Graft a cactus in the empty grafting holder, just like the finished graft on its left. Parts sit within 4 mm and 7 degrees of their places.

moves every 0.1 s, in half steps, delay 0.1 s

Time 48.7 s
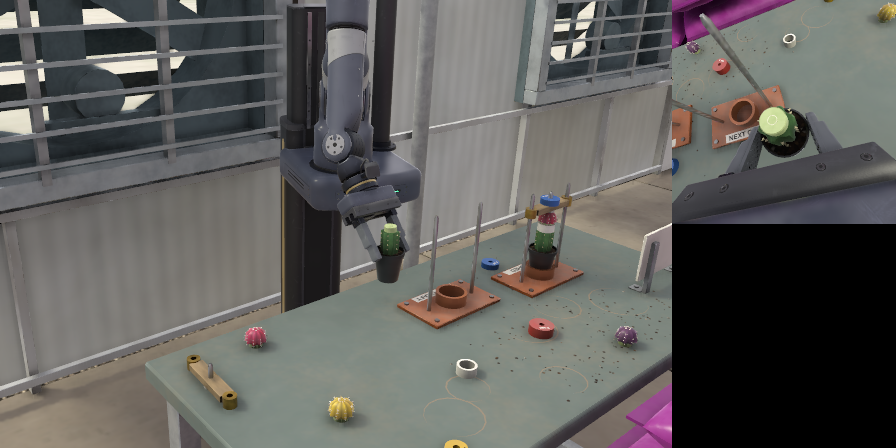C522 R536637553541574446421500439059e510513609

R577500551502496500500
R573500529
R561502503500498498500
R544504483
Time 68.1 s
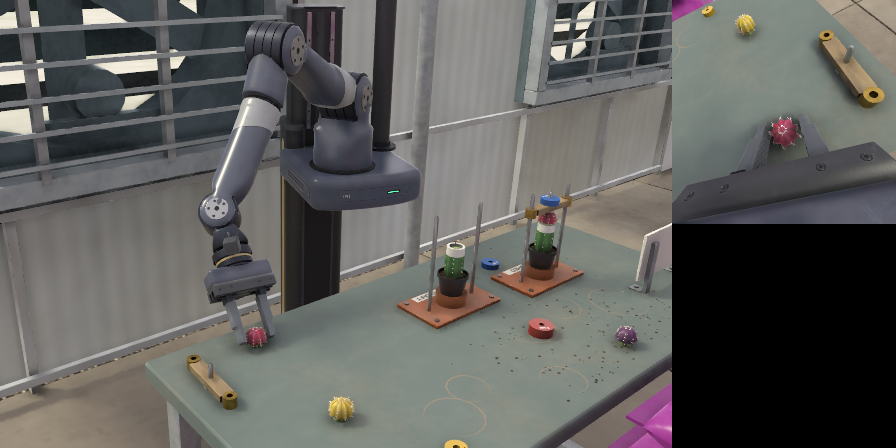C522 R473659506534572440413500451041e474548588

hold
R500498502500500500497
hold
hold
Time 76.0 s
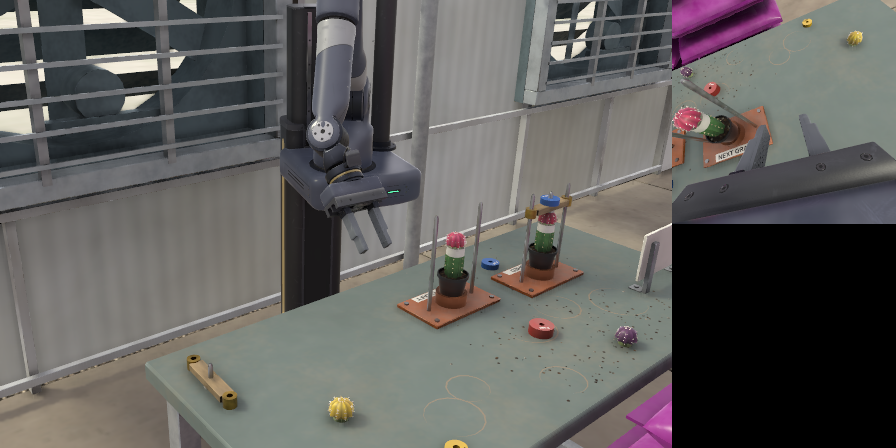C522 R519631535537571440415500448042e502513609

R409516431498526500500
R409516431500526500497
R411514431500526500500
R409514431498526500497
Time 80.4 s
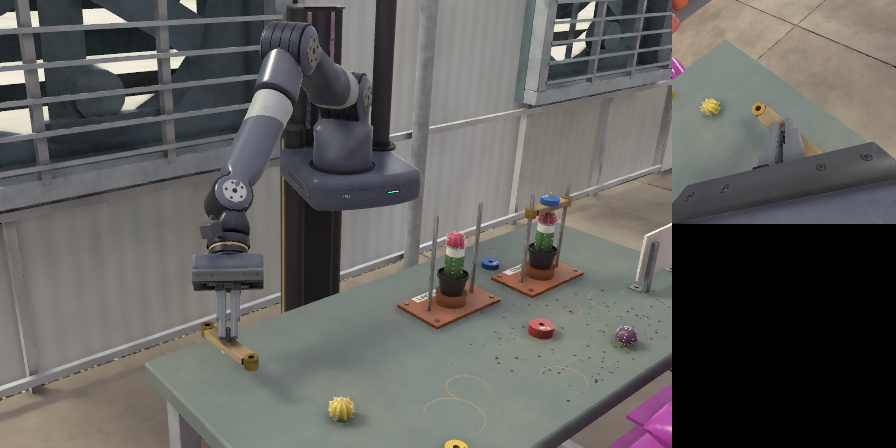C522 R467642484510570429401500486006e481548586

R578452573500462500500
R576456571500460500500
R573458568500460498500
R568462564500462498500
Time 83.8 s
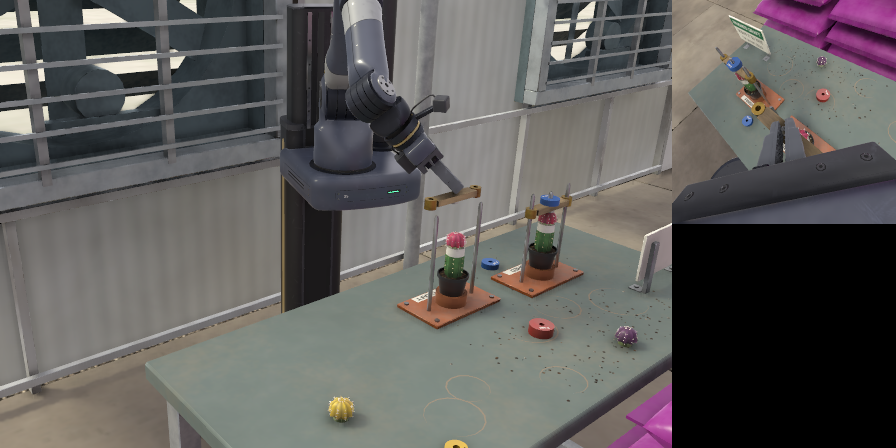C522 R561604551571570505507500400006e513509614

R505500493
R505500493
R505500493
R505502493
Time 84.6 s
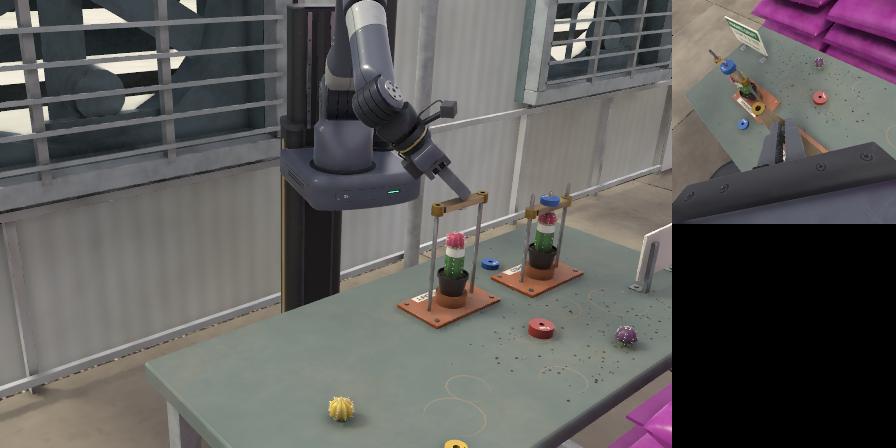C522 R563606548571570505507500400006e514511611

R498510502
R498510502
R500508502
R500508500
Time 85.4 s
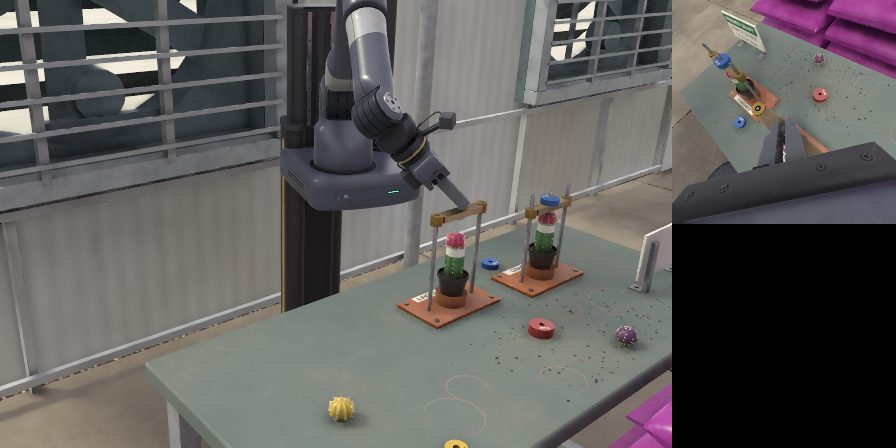C522 R563611548571570505507500400006e514513609

R500508502
R498510502
R498510500
R498508500
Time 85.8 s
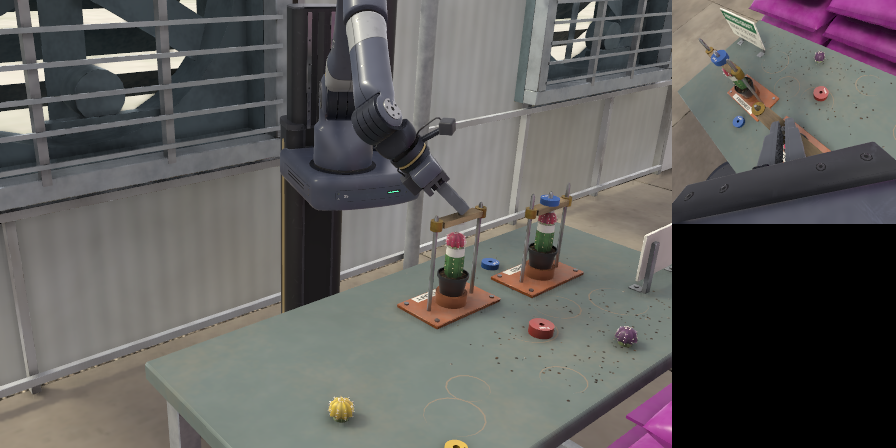C522 R563614548571570505507500400006e515515607

R498508502
R498510502
R498510500
R500510500
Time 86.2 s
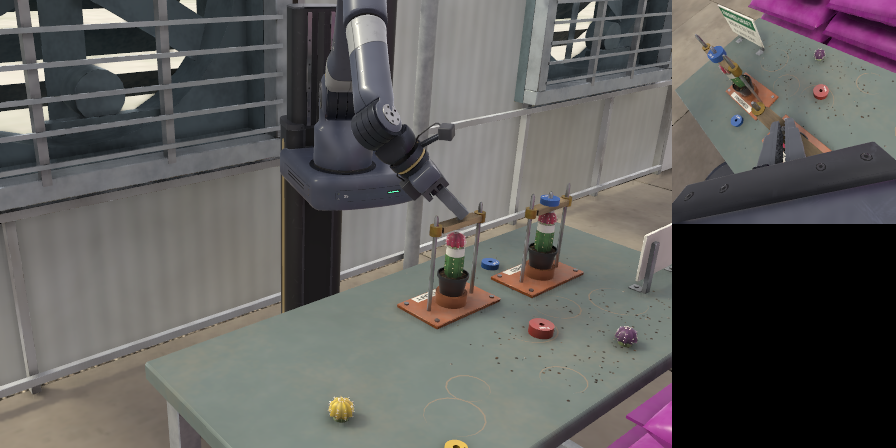C522 R563616548571570505507500400006e515516606

R500508502
R500508502
R498506502
hold
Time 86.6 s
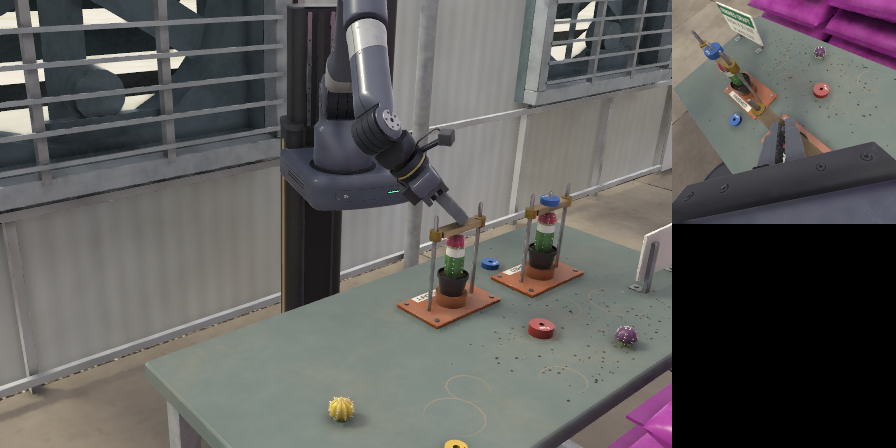C522 R563618548571570505507500400006e515516605

hold
hold
R498502500500500500516
hold
hold
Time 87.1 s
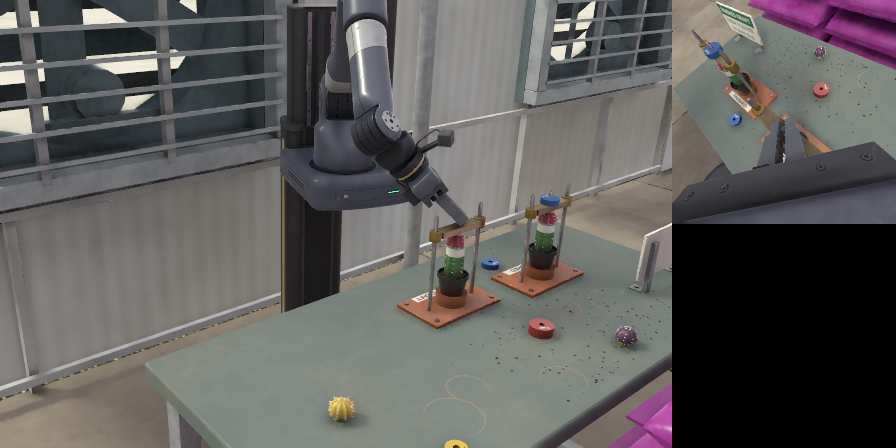C522 R563618548571570505507500400008e515517605

R500498502
hold
hold
hold
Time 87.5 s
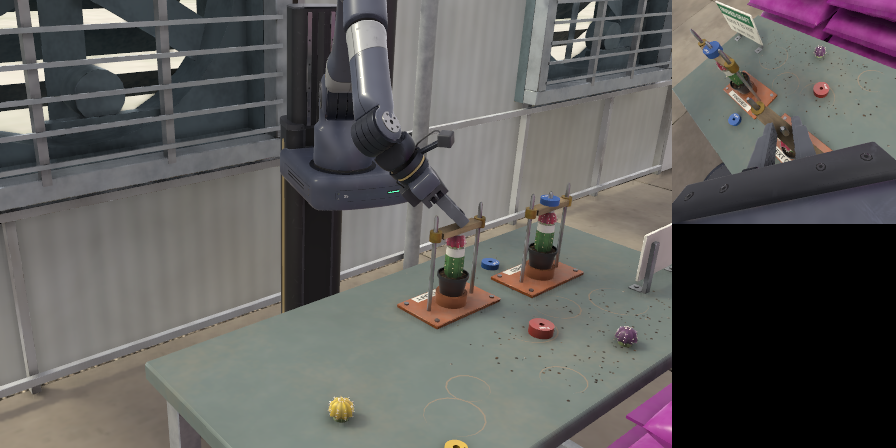C522 R563619548571570505507500400022e515517605

hold
R484480502
R471462506
R467460533500502500500
R477476562500504502500
R500508579500510502500
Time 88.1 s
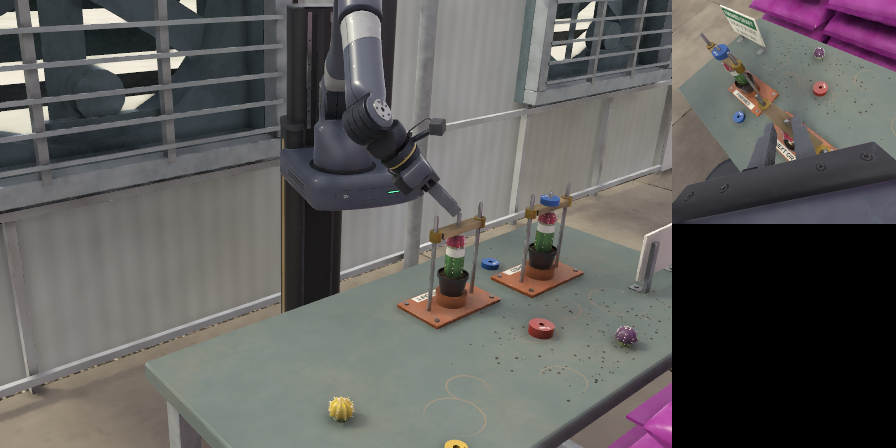C522 R559613551571570505507500400022e512513609

R523538584500516502537
R539554581500520502500
R544560574501522504500
R545562568501524504500
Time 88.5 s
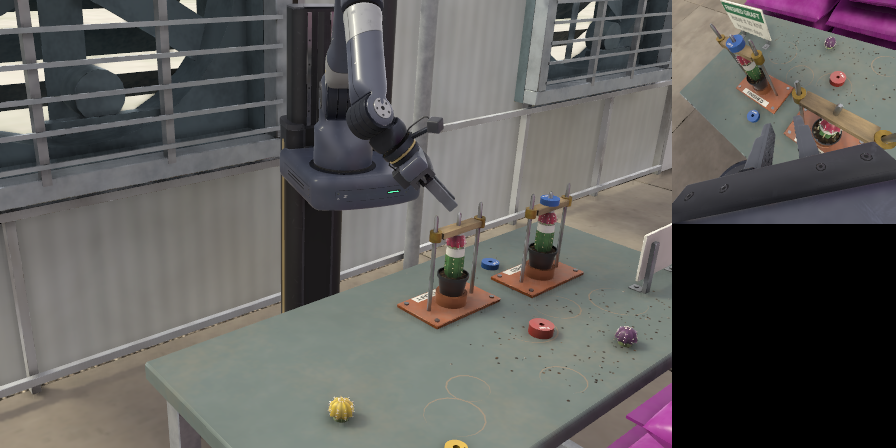C522 R563621570570571495494500400037e516507618

R547564568501524504500
R546564566501524504500
R546566566501524504500
R546564560502520502500
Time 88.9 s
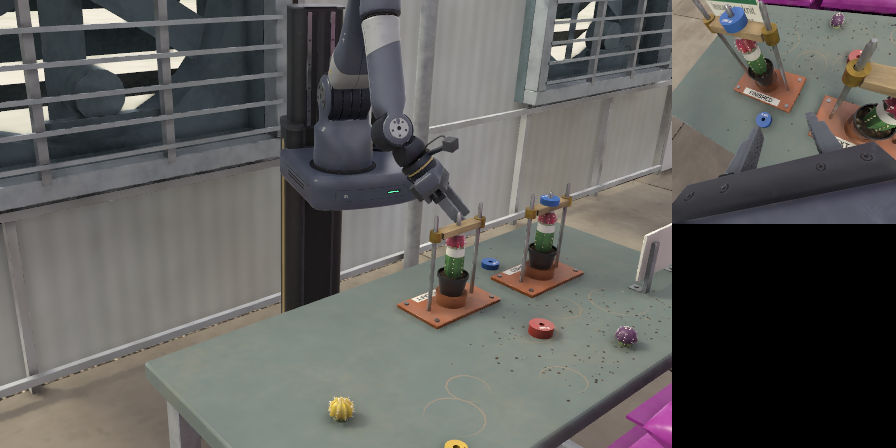C522 R572633583566574485478500402059e525509617

R544562552502518502500
R540554534500512502500
R531542518500506500500
R517524505
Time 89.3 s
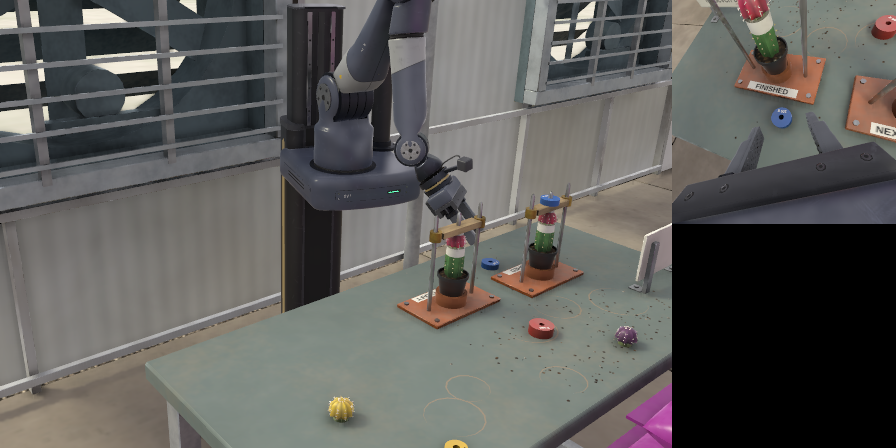C522 R581646594562576478466500406059e541518613

hold
hold
hold
R510512497500502500497
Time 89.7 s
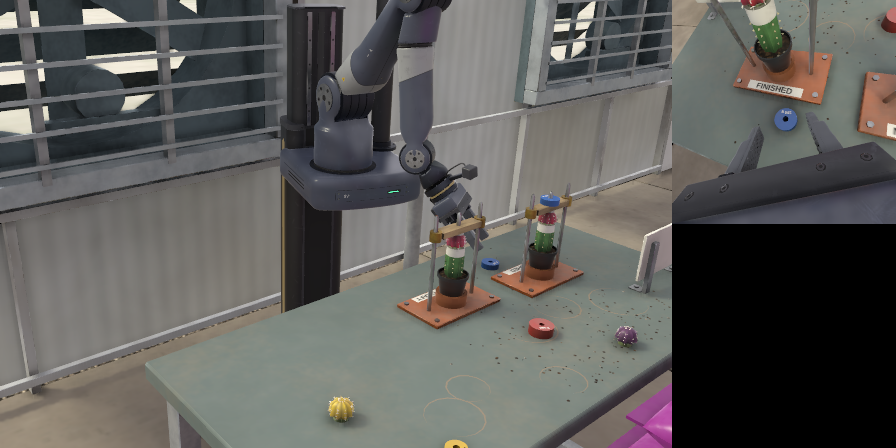C522 R584650595562575477465500406059e545521611

R517528493
R523536490
R525538490500500500497
R521532493
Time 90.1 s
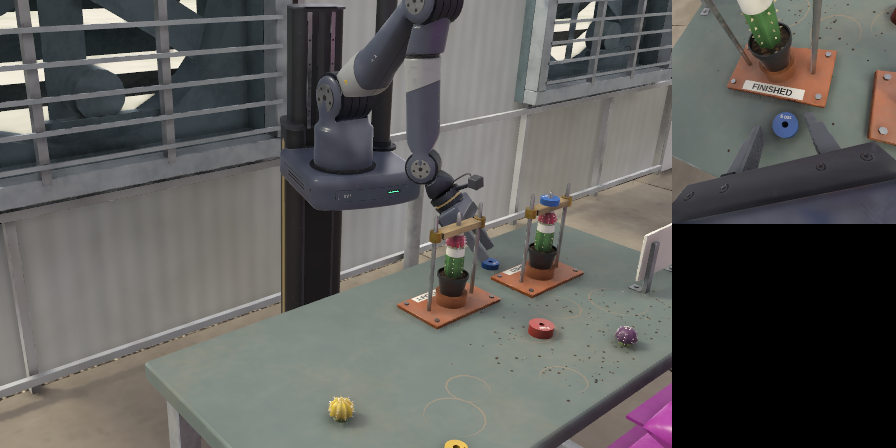C522 R588656593562575477464500407053e549526608

R514520496500500500497
R506510497
hold
hold
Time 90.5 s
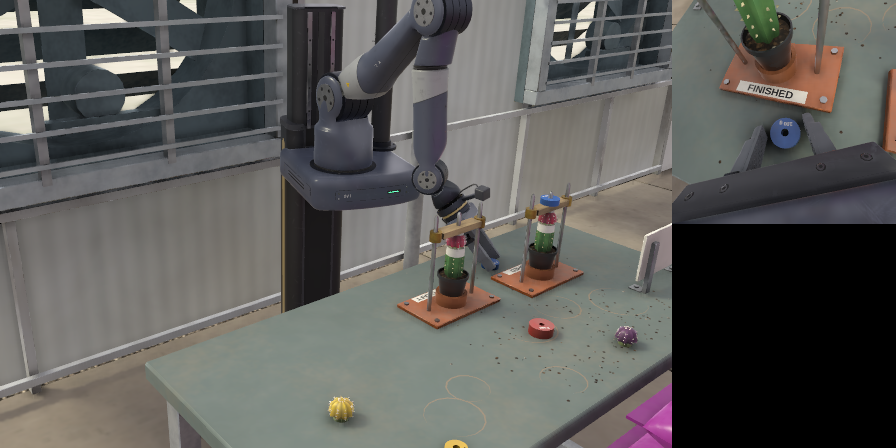C522 R591660592561575477464500407050e553531606

R498498502498500498497
hold
R498498500500500500497
hold
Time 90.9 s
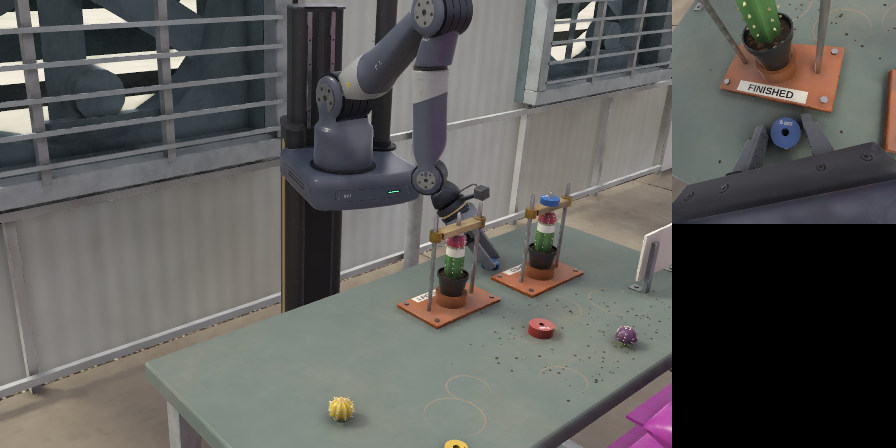C522 R591660592562575476464500407044e554531606

R498498500500500500497
hold
R498500500500500500497
hold
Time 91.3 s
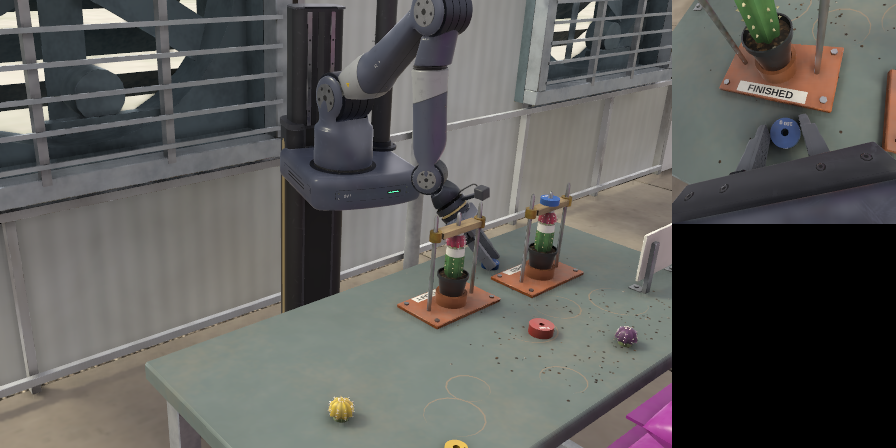C522 R590660592562575476464500407038e553531606

R498498500500500500497
hold
R498498502500500500497
hold
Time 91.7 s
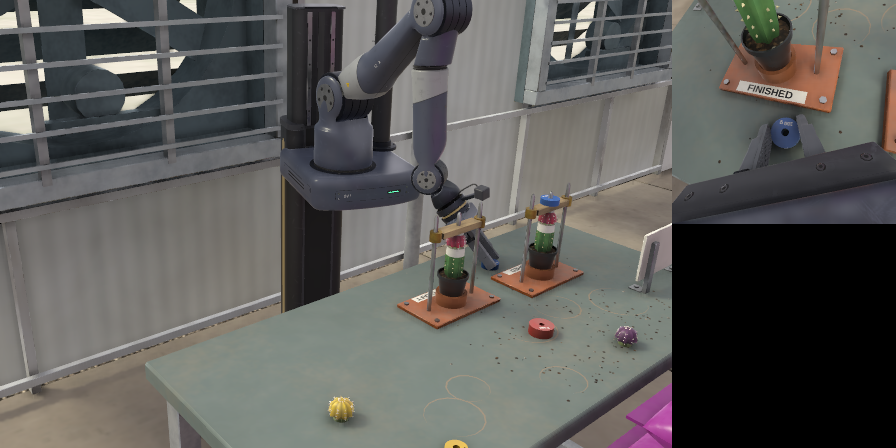C522 R590660592561575476464500407035e553531606

R498500500500500500497
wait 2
R498476498
R493452495
R479430483500504498500
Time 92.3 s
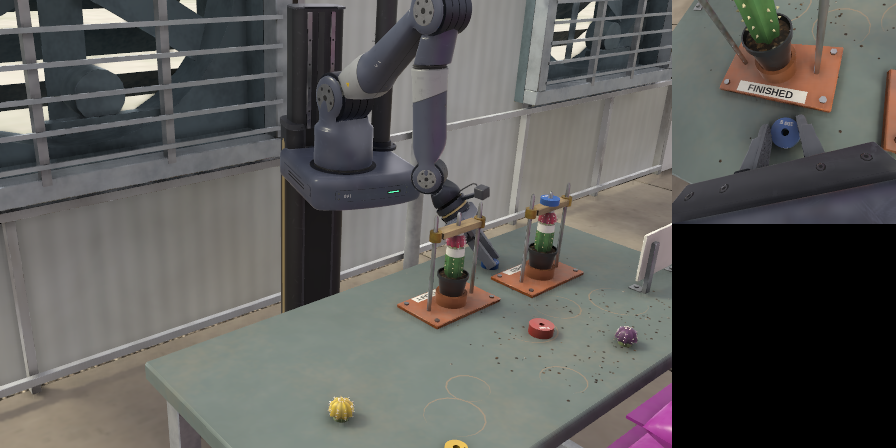C522 R590658592561575477464500407035e552529607

R465420469500510500500
R455420456500514500500
R450422451500516500500
R447428447500516500500
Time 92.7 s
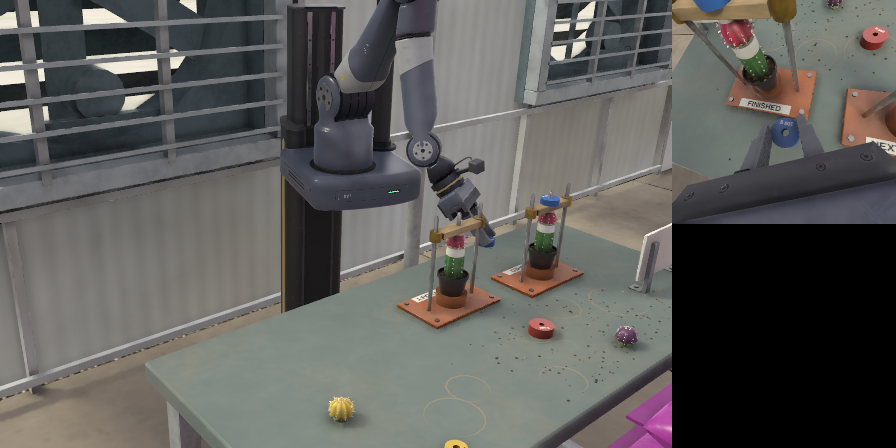C522 R584642585560575473459500409035e540515615

R445428444500518500500
R443430444500520500500
R443428446500518500500
R445430446500518500500
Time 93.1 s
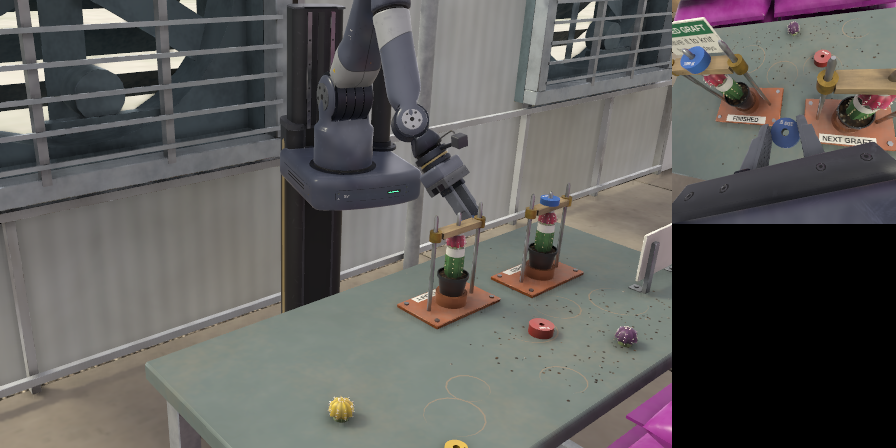C522 R571625572555575464445500416035e523503628

R445432444500516500500
R449436441500514500500
R457446444500512500500
R476472449
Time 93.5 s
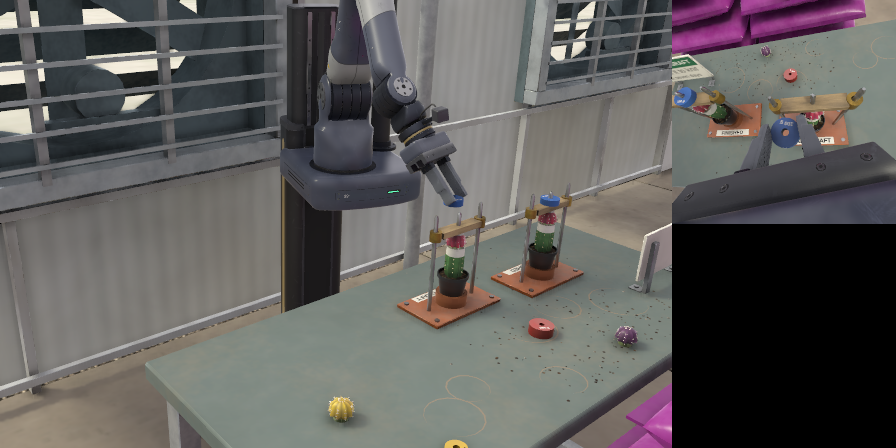C522 R561613561552575459437500422035e517500634

R493498457
R502508475
R501502492
hold
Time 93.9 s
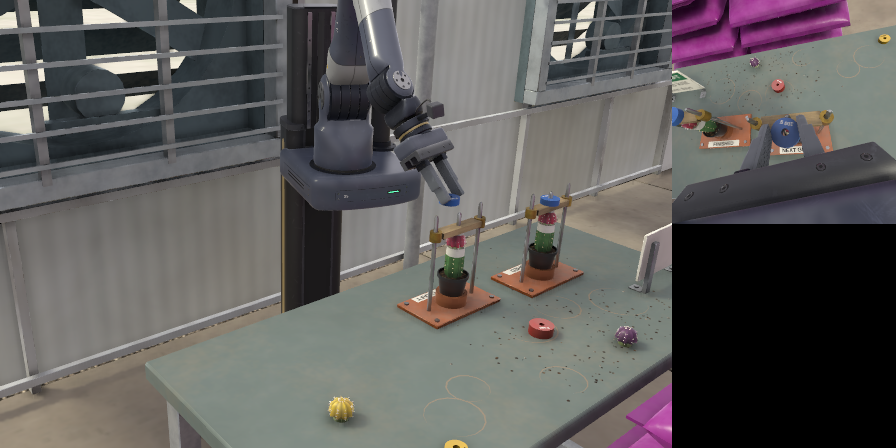C522 R559610552550575458435500424035e516501630

hold
hold
R502498498
R505500495
R507500493
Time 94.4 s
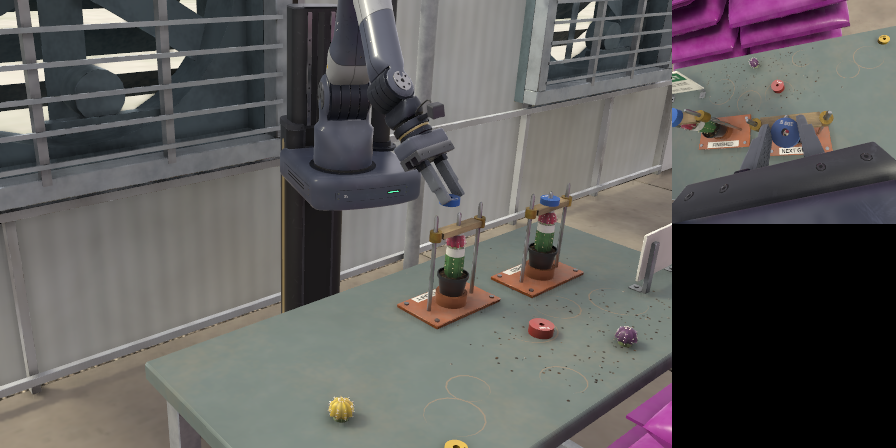C522 R559610551550575457435500424035e517501630

R505500493
R505500493
R505502493
R507500493
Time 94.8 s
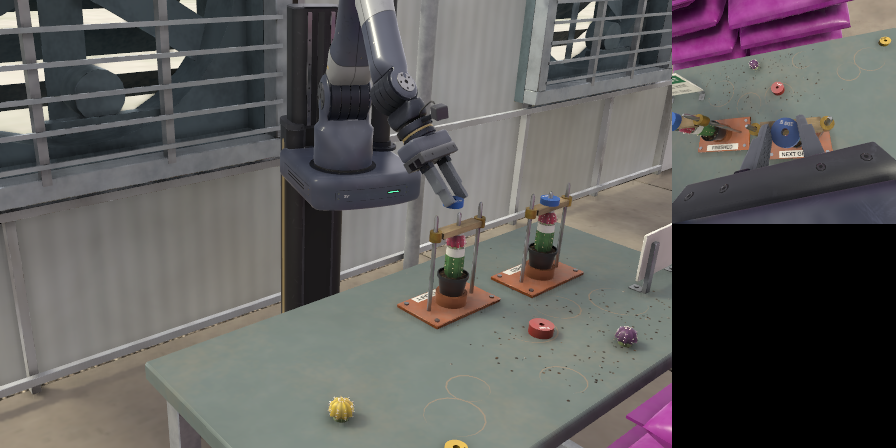C522 R560610549550575457435500424035e517502628

R507500493
R505500493
R503502493
R503504495
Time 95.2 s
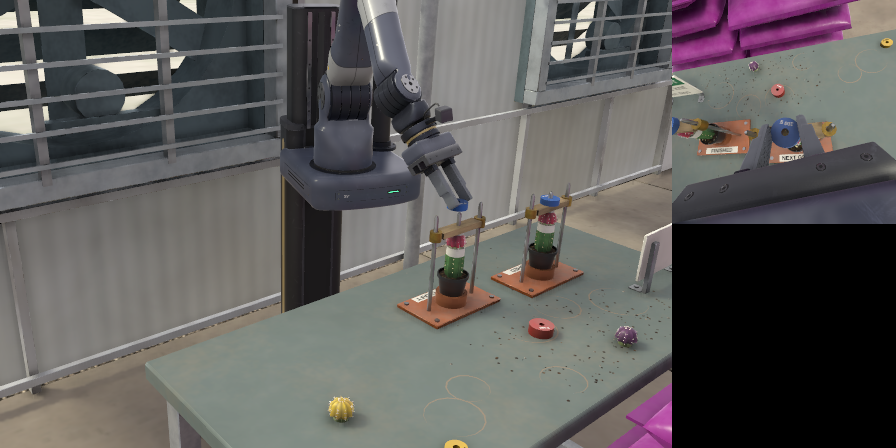C522 R562611548550575457435500424035e518503627

R503506495
R502506498
R500508500
R498510502
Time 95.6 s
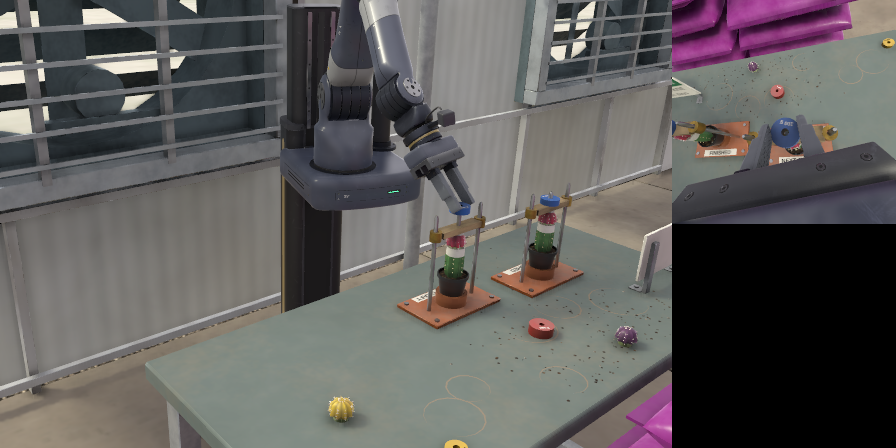C522 R563612547550575457435500424035e519504625

R498510500
R498508500
R498508500
R498510502
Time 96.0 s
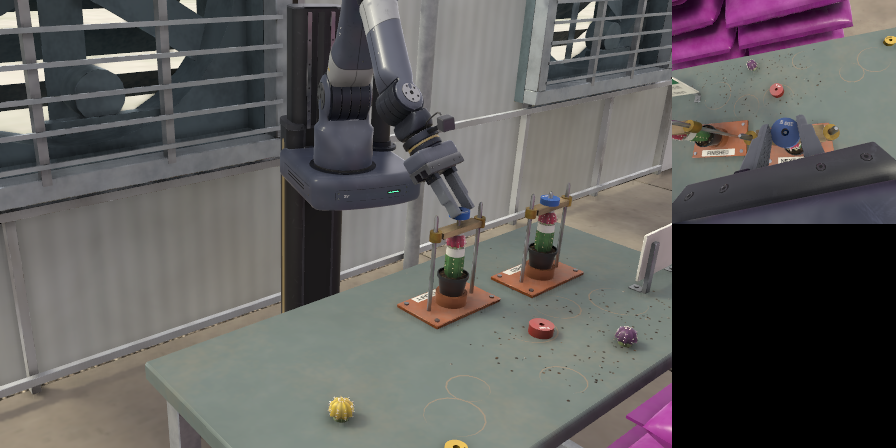C522 R563615547550575457435500424035e519505623

R498510502
R500508500
R500508500
R498510500
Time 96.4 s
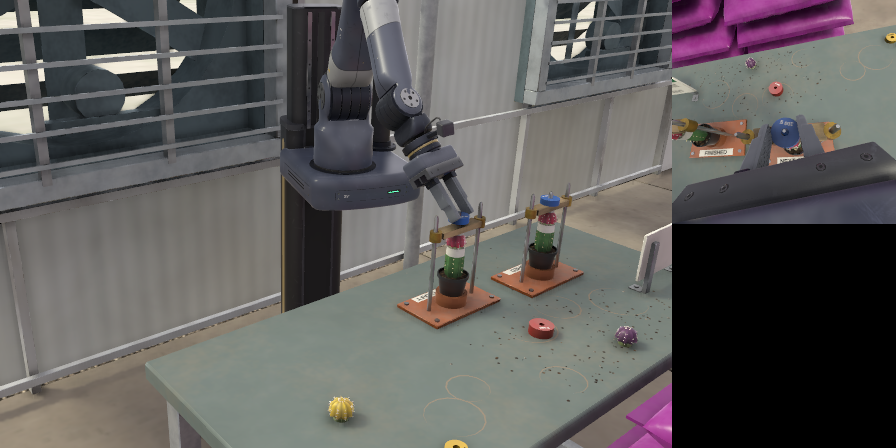C522 R563617547550575457435500424035e520506622

R498510502
hold
hold
hold
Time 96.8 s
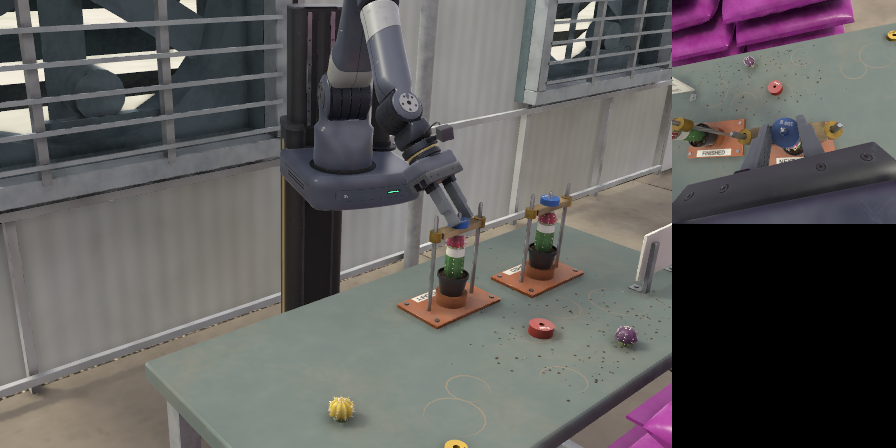C522 R563619547550575457435500424035e520506621

R500500502500500500513
hold
R498500500
hold
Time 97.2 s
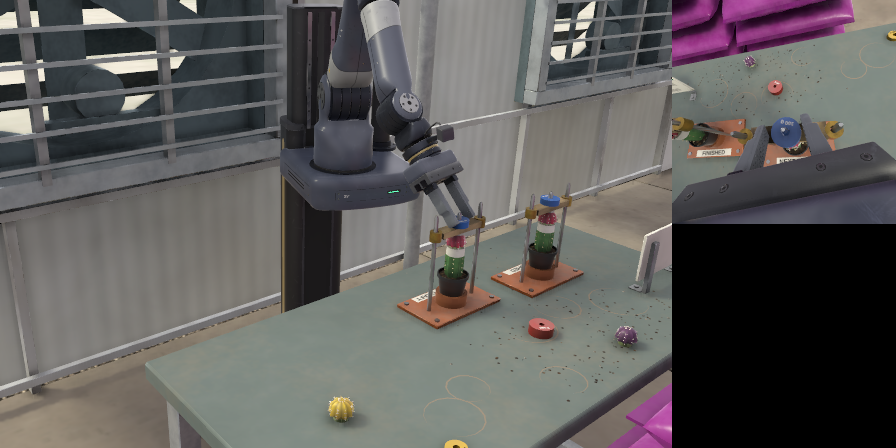C522 R563619547550575457435500424048e520506621

hold
hold
R488480512
R475462524
R457450539
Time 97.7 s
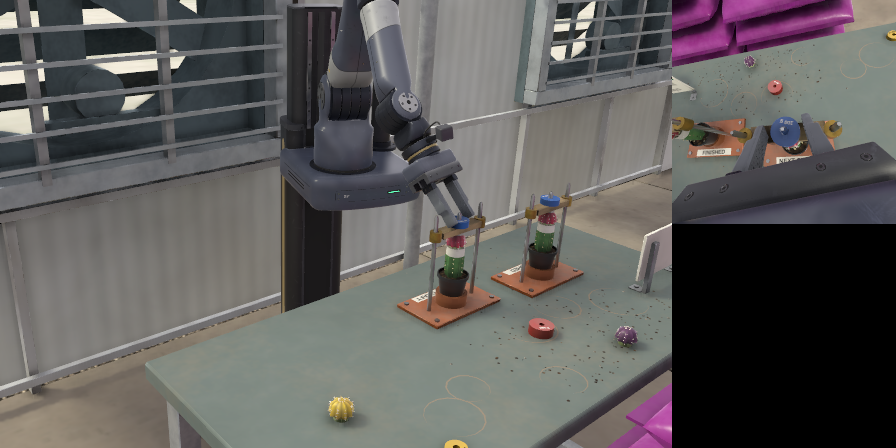C522 R561616548550575457435500424048e518504625

R444446547
R435448554
R436458556
R445468549
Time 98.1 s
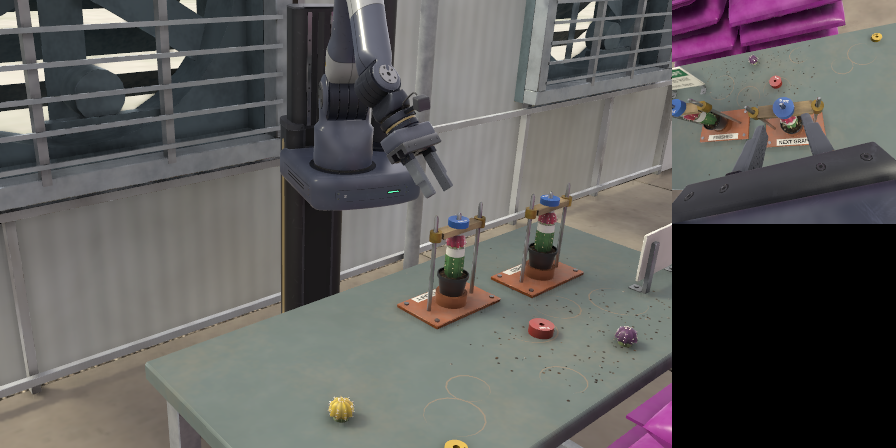C522 R549605558550575457435500424048e511497642

R459478537
R477490520
R491498507
hold
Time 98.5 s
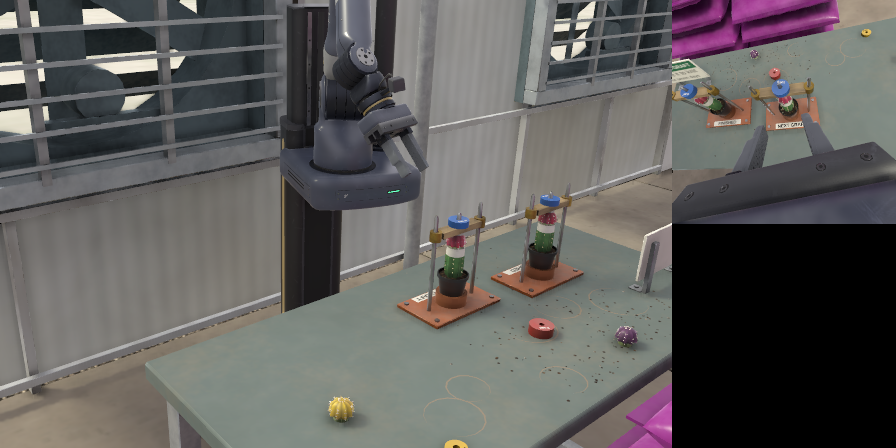C522 R542601565551575457435500424048e509496648

hold
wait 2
R498500498
hold
hold
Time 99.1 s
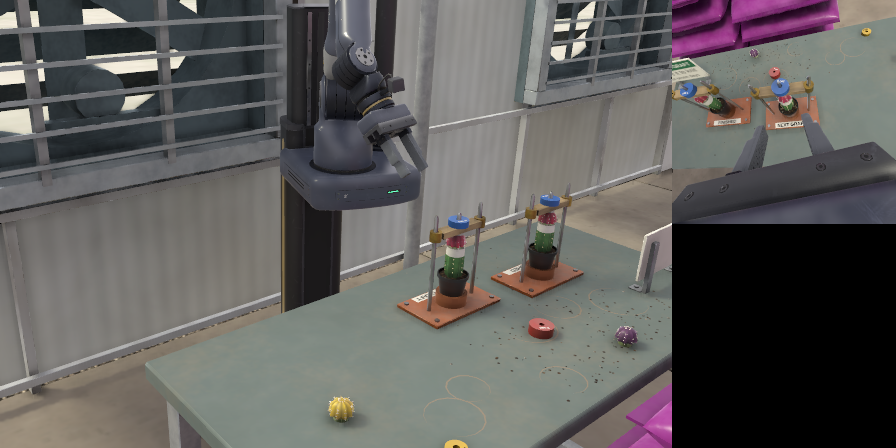C522 R542602565550575457435500424048e509496648

hold
hold
hold
hold
